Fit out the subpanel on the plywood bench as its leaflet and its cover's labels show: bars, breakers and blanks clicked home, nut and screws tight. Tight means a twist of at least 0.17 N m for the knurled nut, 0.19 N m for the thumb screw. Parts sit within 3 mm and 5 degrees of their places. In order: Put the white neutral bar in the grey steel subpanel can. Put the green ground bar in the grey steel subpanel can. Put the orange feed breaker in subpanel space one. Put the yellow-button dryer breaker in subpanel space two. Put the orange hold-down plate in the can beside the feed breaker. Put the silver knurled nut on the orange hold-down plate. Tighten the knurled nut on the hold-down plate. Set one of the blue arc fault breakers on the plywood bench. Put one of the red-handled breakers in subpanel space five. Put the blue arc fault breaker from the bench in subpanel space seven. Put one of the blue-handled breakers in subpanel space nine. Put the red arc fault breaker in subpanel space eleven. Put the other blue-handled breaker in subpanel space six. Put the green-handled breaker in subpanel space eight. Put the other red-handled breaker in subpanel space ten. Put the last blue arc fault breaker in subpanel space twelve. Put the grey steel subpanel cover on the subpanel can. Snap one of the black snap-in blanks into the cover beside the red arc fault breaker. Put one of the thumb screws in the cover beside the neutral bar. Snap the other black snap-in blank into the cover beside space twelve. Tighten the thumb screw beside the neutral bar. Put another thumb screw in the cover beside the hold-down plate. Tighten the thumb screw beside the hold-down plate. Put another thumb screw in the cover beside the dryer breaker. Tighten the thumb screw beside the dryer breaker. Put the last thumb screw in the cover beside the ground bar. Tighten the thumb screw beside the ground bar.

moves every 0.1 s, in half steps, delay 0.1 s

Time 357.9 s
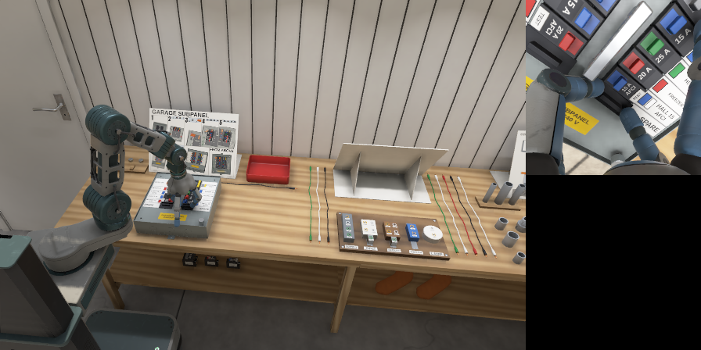C541 R428766513504600503599496484032t500473657i611500649m500524656r386500646e393648474

R501510498r498500499
R501512498
R501516498r500500499
R501520498r499500499
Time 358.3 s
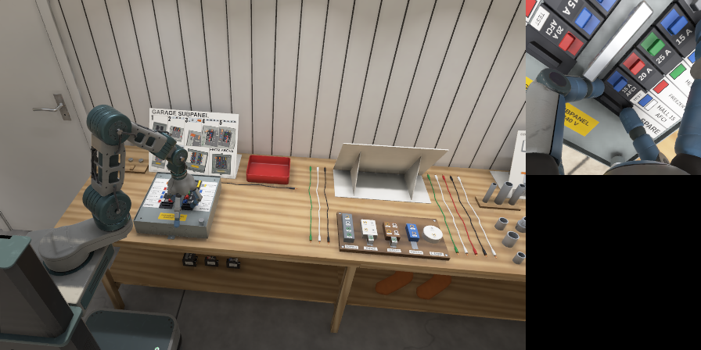C541 R428766513503600504599497484032t500473657i611500648m500524655r385500646e394648474

R501524498r501500500
R501526498r504500503
R502500501i499500501
Rr504500503
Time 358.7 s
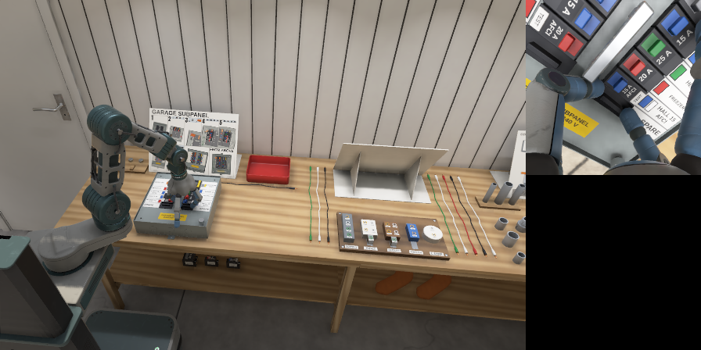C541 R428767513503600503599498484032t500473657i611500648m500524655r388500647e394648474

Rr503500502
R500502500i499500501
hold
hold
R501502498
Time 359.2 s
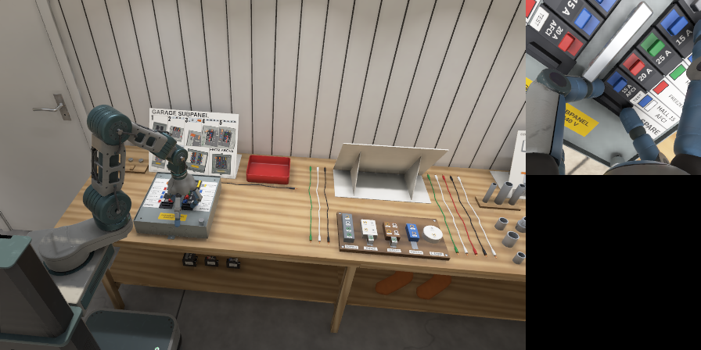C541 R428766513503600503599498484032t500473657i610500650m500524656r390500649e394648474

R501500498
hold
R501498498
Ri501500499r499500500
Rr499500499
Rr499500499
Ri501500499r496500497
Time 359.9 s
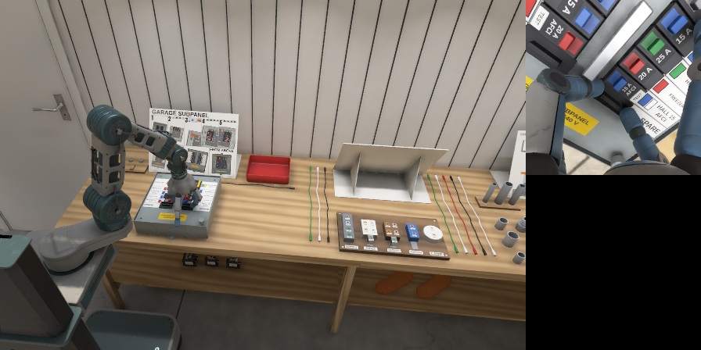C541 R428766513503600503599497484033t500472657i610500649m500524656r389500649e394648474

Rt500502499r495500496
R500500500t500501499i504500497m500501500r493500495
R500502500t500498500i509500493m500505501r492500494
R500500500t500496501i512500491m500507502r492500493
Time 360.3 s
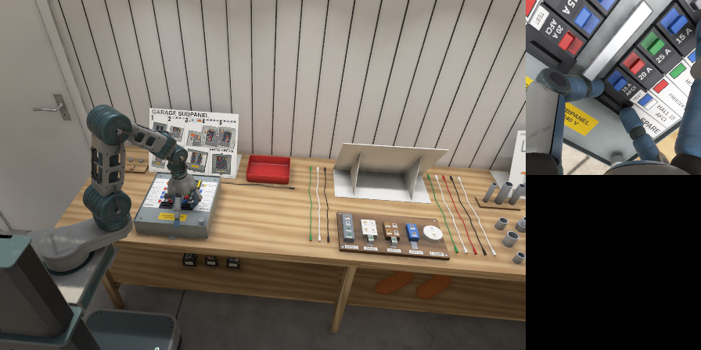C541 R428766513503600503599497484034t500472657i614500646m500525656r382500644e394648474

R500492500t500496501i510500492r494500494
R500460500m500504501
R500432500t500498500
R500448500t500499500
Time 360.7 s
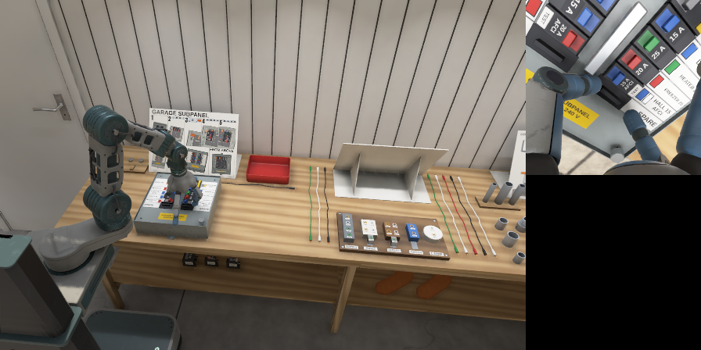C541 R428759512503600503599497484044t500468658i624500638m500531658r376500638e390646470

R500482500t500501500
Rt500501500
hold
hold
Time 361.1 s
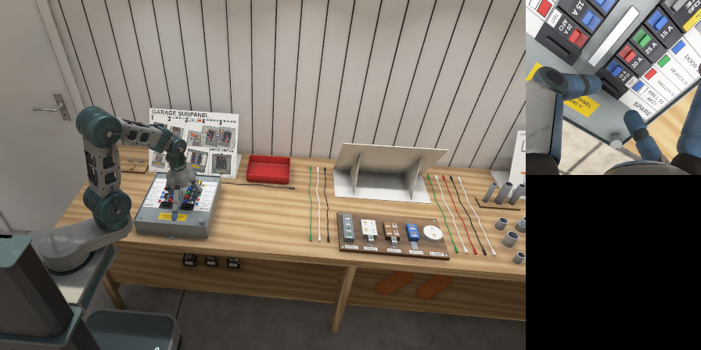C541 R428756512503600503599497484044t500468658i624500638m500532658r376500638e389646469

Rt500491503i496500504m500509503r504500504
Rt500471506i487500511m500529506r514500511
Rt500452503i476500516m500549503r524500516
Rt500452497i474500515m500552497r526500515
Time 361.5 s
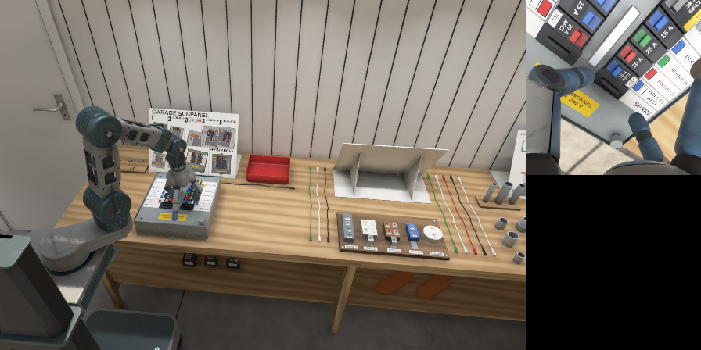C541 R428756512503600503599497484097t500440664i613500648m500557664r388500648e389646469

Rt500466494i481500510m500537494r519500510
hold
hold
hold
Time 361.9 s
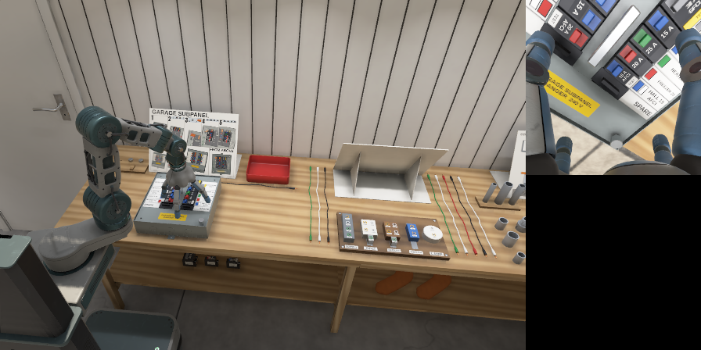C541 R428756512503600503599497484160t500407658i594500657m500593658r406500657e389646469

R505500494498470499500t500506499i493500500m500495499r506500500
R510500487498440499500t500512500i488500500m500488500r512500500
R512502484498430499500t500511500i488500500r511500500
R514502486498430499500t500511500i489500500m500489500r511500500
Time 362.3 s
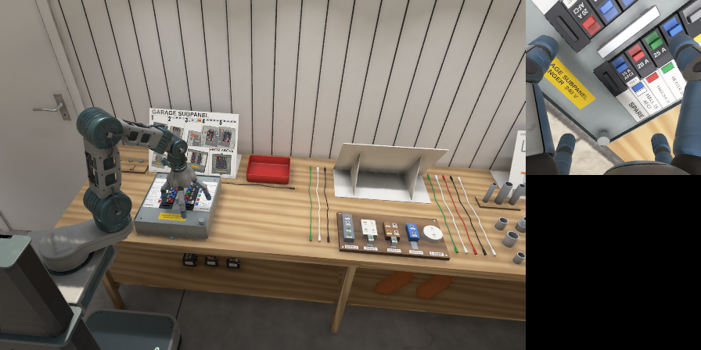C541 R430756510503600503598497518147t500417658i584500658m500583658r416500658e390646467

R513502487497428498500t500511500i489500500m500490500r511500500
R512502484497428498500t500511500i489500500m500490500r511500500
R512502484497430500500t500511500i489500500m500490500r510500500
R512502484497430500500t500511500i489500500m500490500r510500500
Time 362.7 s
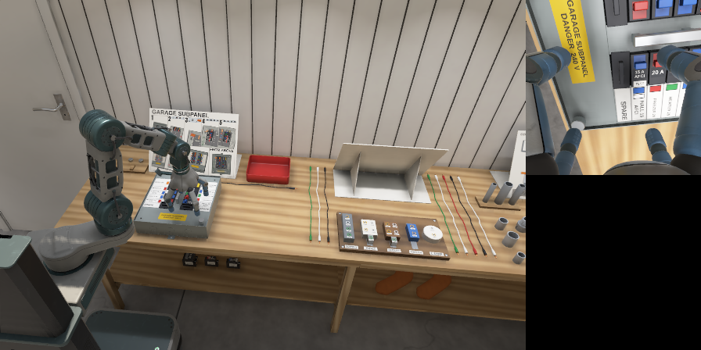C541 R433757507502600503575497566122t500431658i571500658m500572658r429500658e393647464

R512502484498430499500t500511500i489500500m500490500r510500500
R511500486498428499500t500511500i489500500m500490500r510500500
R512500484498428499500t500511500i489500500m500490500r511500500
R514502486498430499500t500512500i489500500m500489500r511500500
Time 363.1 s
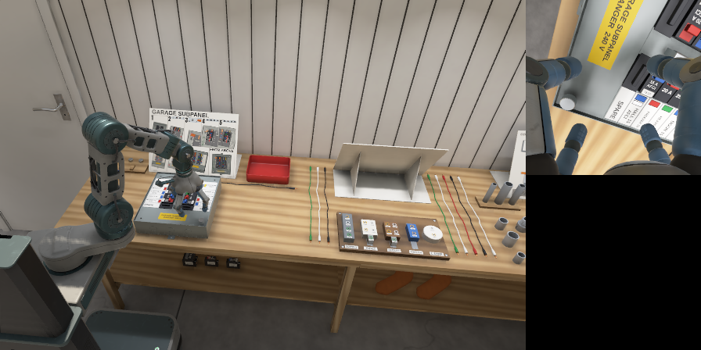C541 R435757504502600502531497595096t500445658i558500658m500560658r440500658e396647461

R514502486498430499500t500512499i488500499m500489499r511500499
R511502486498428499500t500513499i488500499m500488499r512500499
R512502484497428500500t500513500i488500500m500488500r512500500
R512502484497430500500t500512500i488500500m500488500r512500500
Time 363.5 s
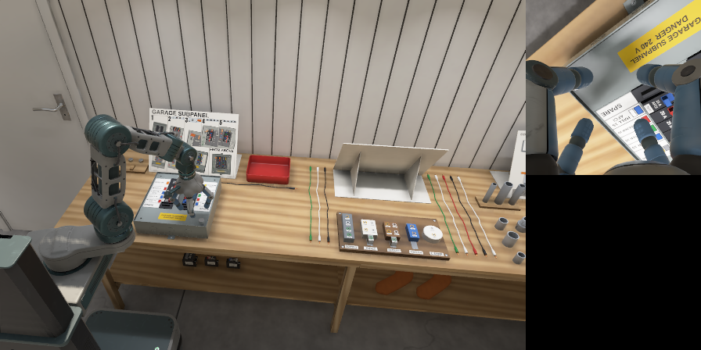C541 R438758501501600502478499598067t500461657i544500657m500547657r454500657e399647459

R512502484498430499500t500512500i488500500m500488500r512500500
R511500486500428500500t500512500i488500500m500488500r512500500
R512500484500428500500t500512500i488500500m500488500r512500500e514504483
R514502486498430499500t500512500i488500500m500488500r512500500e514504483
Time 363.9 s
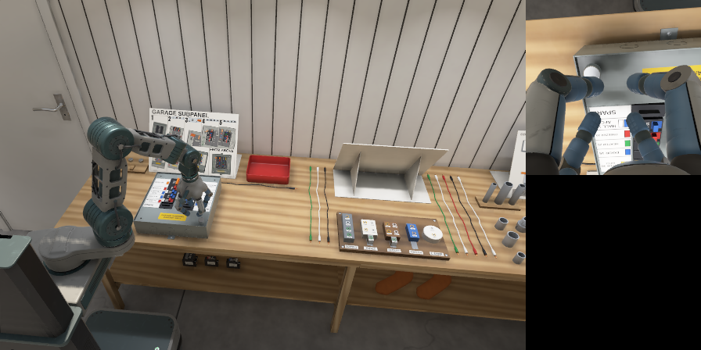C541 R441758497500600501431499573038t500476658i530500658m500533658r468500658e401648456

R514502486498430499500t500505500i488500500m500488500r512500500
R511502486500428500500t500504500i489500500m500487500r512500500
R511502486500428500500t500502500i495500500m500494500r505500500
R512500484500430500500i496500500m500494500r505500500
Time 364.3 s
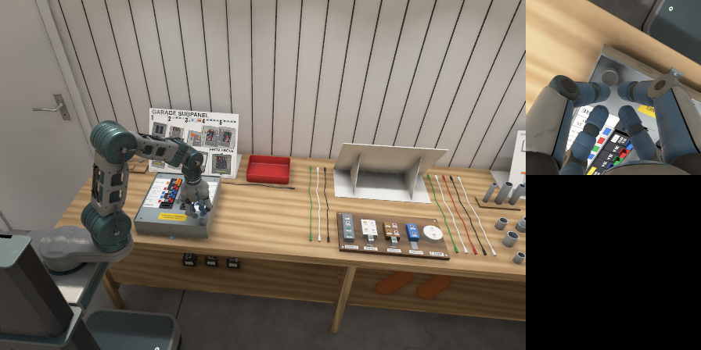C541 R444758494500600501404500528017t500483658i518500658m500519658r481500658e403649454

R512500484500430500500t500504499i496500498m500496498r504500498
R511502486500434500500t500501500i499500500m500498500r503500500
R507502491498458499500t500499500m500499500r501500500
R502500497498484499500
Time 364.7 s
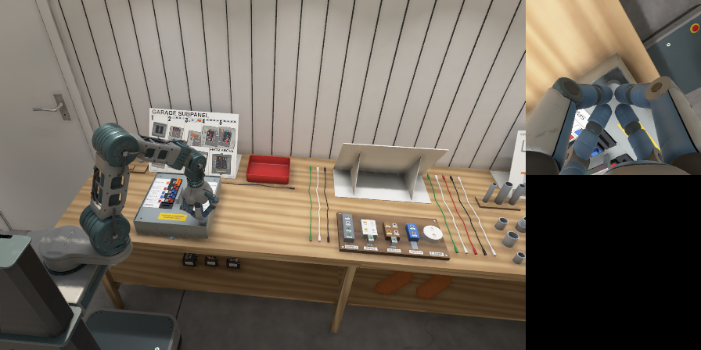C541 R446759491500600500401500484012t500485657i516500657m500516657r484500657e405650452

Rt500499500
hold
R500502500
R499512502
R500524500502500501500
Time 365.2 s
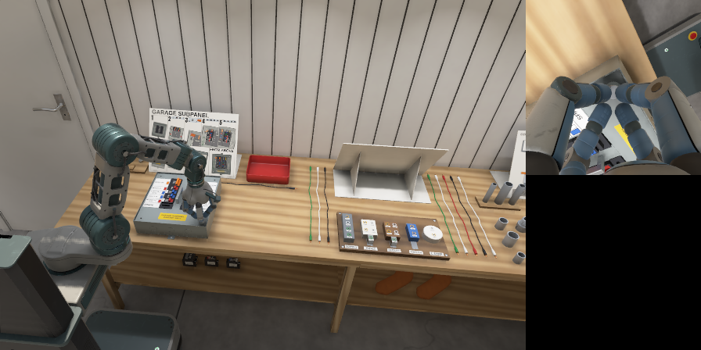C541 R446760492500600500401500483013t500484657i517500658m500516657r484500657e405650453

R500526500
R500522500500508500500
R500512500500546500500
R500506500500588500500
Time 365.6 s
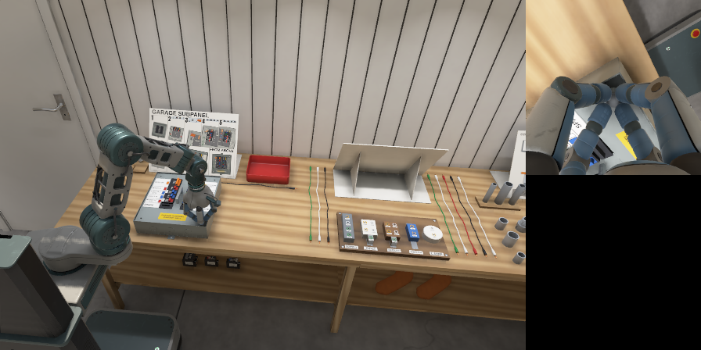C541 R446763491500600500400500497013t500484657i517500657m500516657r484500657e407651454

R500506500500608500500
R499506502500612500500
R499506502500614500500i499500500
R500506500500614500500
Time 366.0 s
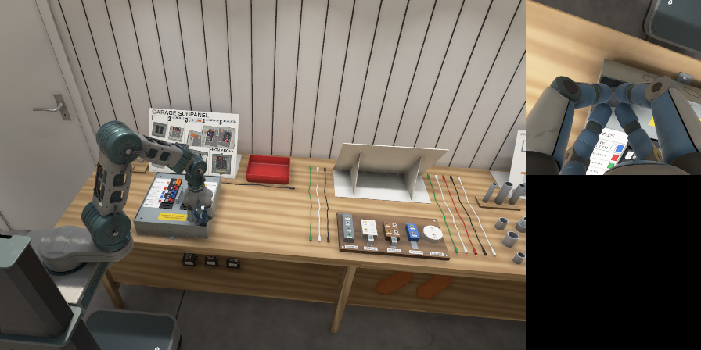C541 R446763491500600501429500570013t500483657i517500657m500516657r484500657e406650456

R499506502499614502500e500500510
R500506503499612502500m500501501
R502506501499612502500t500501500
R500506503500614500500
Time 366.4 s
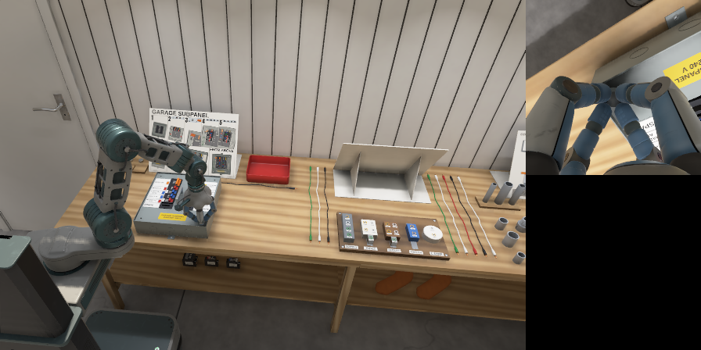C541 R446763491500600500503500600013t500483657i517500658m500516657r484500657e405649458

R499506502500614500500
R499506502500612500500m500502501
R500506503499612502500
R502506501499614502500
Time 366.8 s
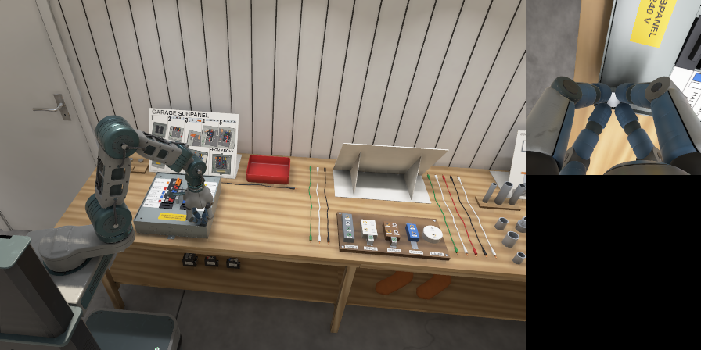C541 R446763491500600500576500565014t500483658i516500658m500516658r483500657e403649461

R502506501500614500500e498500512
R500506503500612500500
R502506501500612500500
R502506501500614500500
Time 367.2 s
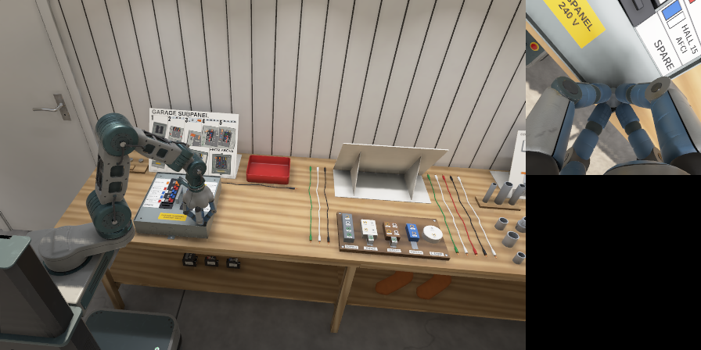C541 R446764491500600500599500488015t500483658i516500658m500517658r483500658e402648464

R502506501500614500500t500502500i499500500m500499500
R502506501500612500500m500499499r501500500
R502506501498612499500
R500506500498614499500m500498499r502500500
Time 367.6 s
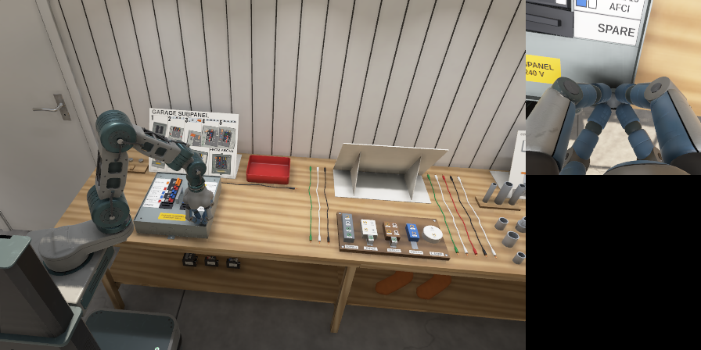C541 R446764491500600500558500419015t500484658i516500658m500518658r483500658e400648468

R500506500500614500500t500501499e498502512
R502506501500614500500
R502506501500612500500t500501499m500497499
R499506502500606500500m500497499
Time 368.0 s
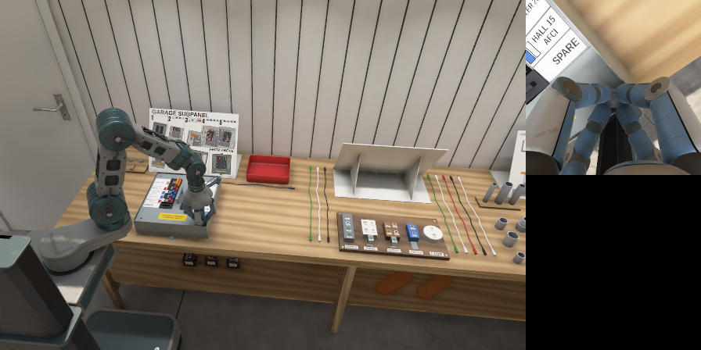C541 R446764491500600500479500402015t500484657i516500658m500518658r483500658e399648470

R500506500500568500500
Rr502500499
Rm500496498
hold
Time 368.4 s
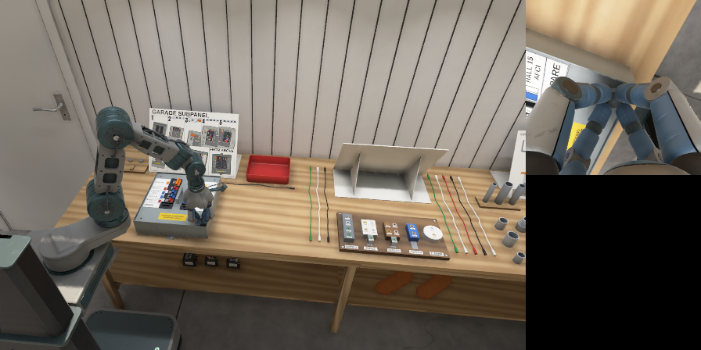C541 R446764491500600500451500413014t500484657i516500658m500517658r483500658e398648471

R502504501t500498499i502500499m500498498r500500499
R502496501i503500499r499500499
R502490501500494500500t500501500i500500499m500496499r502500500
R499490502500454500500t500503499i494500498m500494498r506500498
R499496502500412500500t500506498i490500497m500493497r509500496
R500500500500392500500i490500496m500493496r509500495
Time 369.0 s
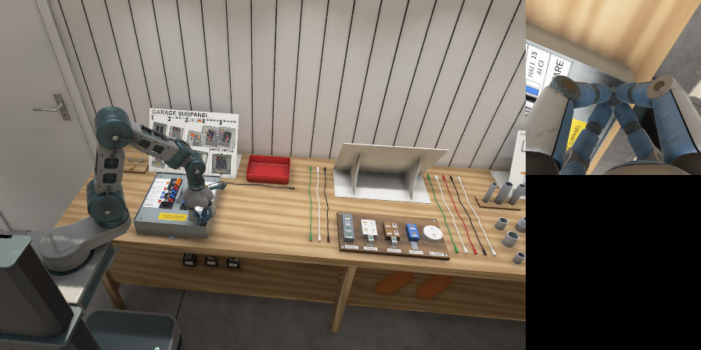C541 R446762492500600500472500404009t500485656i515500656m500513656r486500656e398648470

R501500498500388500500t500501500i499500500m500498500r503500499e511500480
R501500498500388500500t500497502i505500502m500505502r495500502
R500500497500388500500m500505503
R499500502500388500500m500504502r496500502
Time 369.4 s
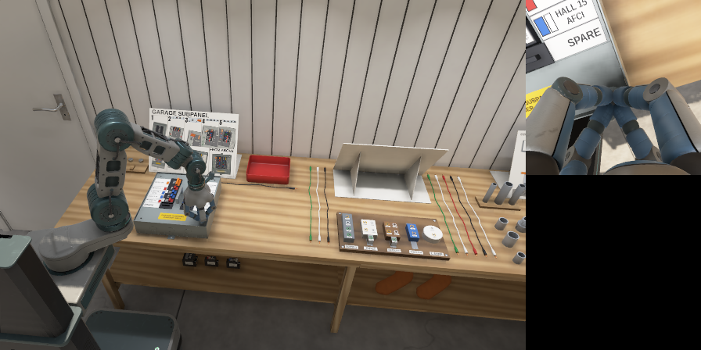C541 R446762491500600500552500414009t500485657i514500656m500514656r487500656e400648467

R499500502500388500500i502500501
R500500500502388501500
R500500500502388501500
R500500500500388500500e511502480
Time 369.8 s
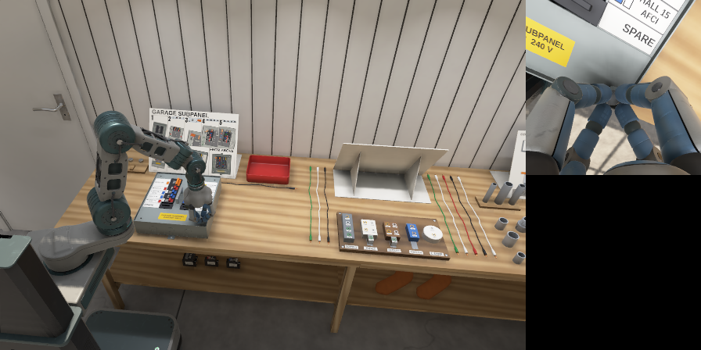C541 R446762492500600500598500481013t500484657i516500657m500516658r484500658e401648464

R500500500500388500500
R501500498500388500500
R500500500500388500500
R499500502500388500500
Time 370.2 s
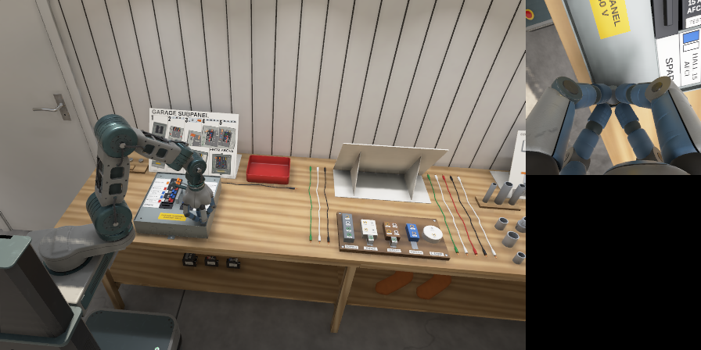C541 R446762492500600500580500560013t500484657i516500657m500516658r483500658e403648460

R500500500500388500500
R500500500500388500500
R500500500500388500500
R500500500500388500500
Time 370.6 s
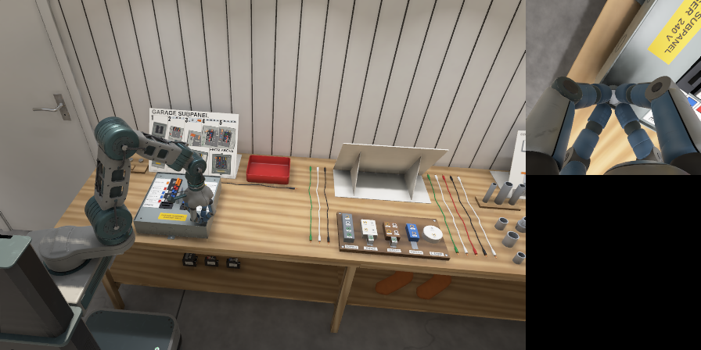C541 R446762492500600500509500600013t500484657i516500657m500516658r483500658e404649458

R500500500500388500500
R498500499500388500500
R500500500500388500500
R500500500500388500500
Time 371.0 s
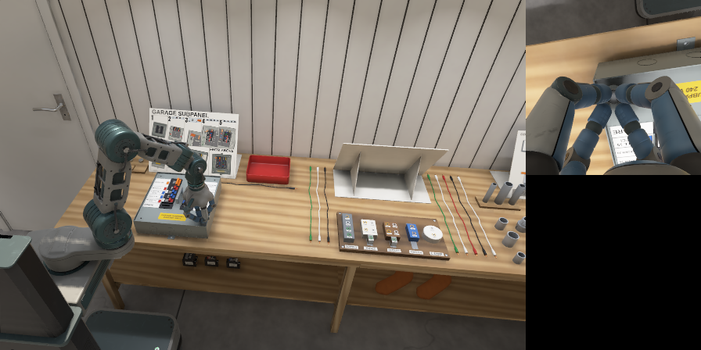C541 R446762492500600500432500574013t500484657i516500657m500516658r483500658e405650456

R500500500500388500500
R500500500500388500500
R500500500500396500500
R500508500500434500500
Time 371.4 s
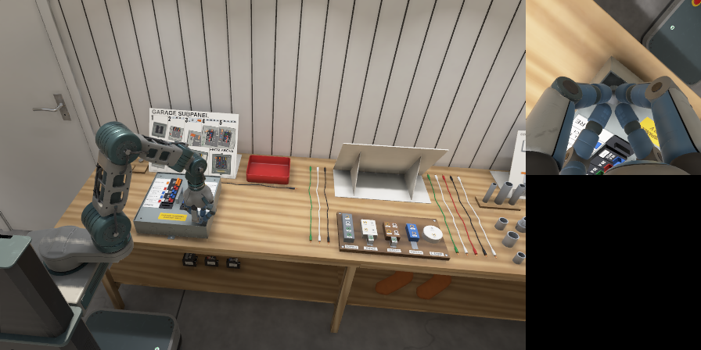C541 R446762492500600500400500500013t500484657i516500657m500516658r483500658e406650454

R500514500503484500500
R500512500501542498500e507504498
R500506500500588500500e503502502
R500506500500610500500
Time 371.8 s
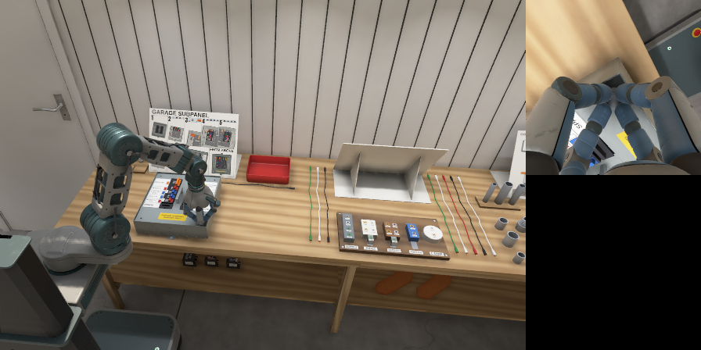C541 R446763491500600500400500502013t500484657i516500657m500516657r483500658e407651454

R499506502500616500500
R500506500500616500500
R500506500500614500500
R499506502499614502500
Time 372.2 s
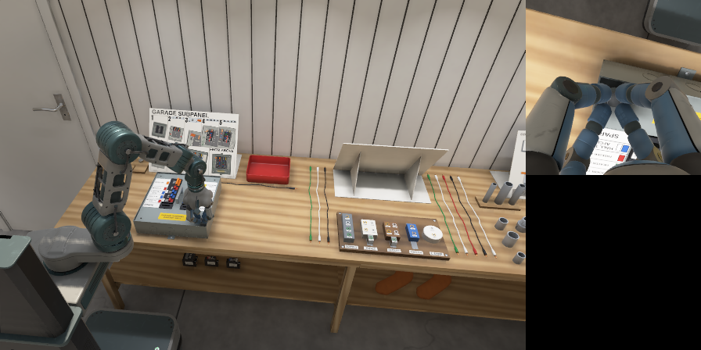C541 R446764491501600500434500575013t500484657i517500657m500516657r483500658e406650456

R499506502499616502500i499500501r501500499
R500506500500616500500
R500506500500614500500
R499506502500614500500e500500510
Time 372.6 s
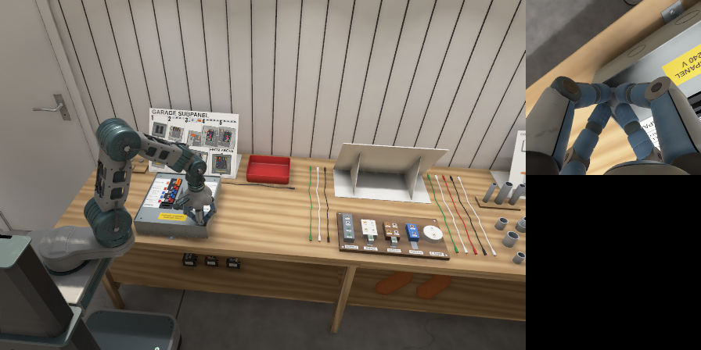C541 R446764491501600500512500599013t500484657i516500658m500516657r483500657e405649459

R500506503500616500500
R502506501500616500500
R502506501500614500500r502500500
R502506501500614500500
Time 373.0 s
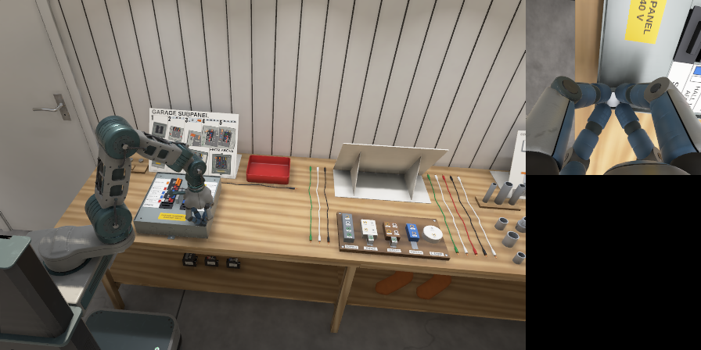C541 R446764491500600500582500558014t500483658i516500658m500516657r483500657e404649461

R500506500500614500500
R500506503500616500500
R500506503500616500500t500501500i500500499
R500506500500614500500
